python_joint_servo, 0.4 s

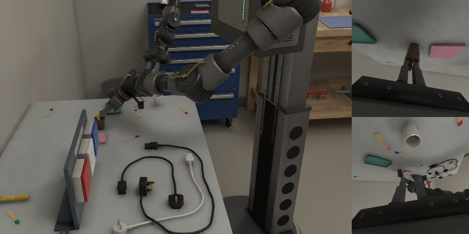R joints 21 88 -83 126 12 -3 48, 340 -349 151, 55 57 -61, -72 69 0, 24. L joints 45 -14 -80 56 -6 -49 64, 577 -213 73, 62 -36 -70, 50 87 0, 11. Torso joints 858. Base. Camera 760 1165 753, -30 -84 -46, -94 34 -2
right.servo_j([0.364, 1.527, -1.450, 2.205, 0.201, -0.051, 0.845])
right.gripper.move(0.024)
left.servo_j([0.781, -0.243, -1.393, 0.974, -0.106, -0.858, 1.109])
left.gripper.move(0.011)
torso.move(0.858)
base.move(0.000, 0.000, 0.000)

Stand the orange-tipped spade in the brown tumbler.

left.servo_j([0.781, -0.245, -1.393, 0.970, -0.105, -0.856, 1.109])
left.gripper.move(0.024)
